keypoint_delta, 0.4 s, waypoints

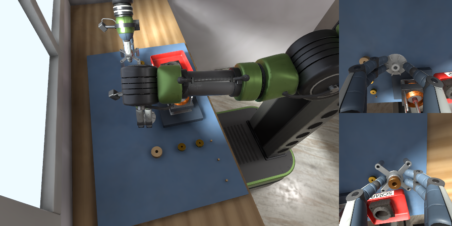R -126 556 614, 0 100 0, -15 0 99, 37, tips 0 -27 145, 12 27 146, -12 26 146. L -50 550 341, 0 100 0, -9 0 100, 34, tips 0 25 146, 12 -24 147, -12 -27 147. Base. Camera 637, 4 84 54, 100 -4 0

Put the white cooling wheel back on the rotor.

R500499500497501516501501486t500510497i500492498m500492498 L526415520500500485503500515t500487496i500509497m500511497 B500500500
